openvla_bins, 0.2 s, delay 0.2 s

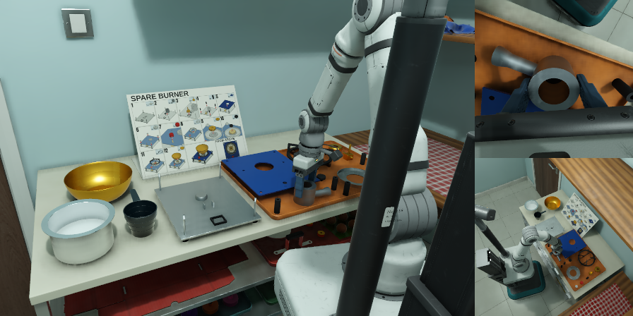R 212 97 1081, -3 91 42, -63 31 -71, 66. Base. Camera 585, 3 -91 -42

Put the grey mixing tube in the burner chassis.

128 111 120 128 128 128 134 128 128 128
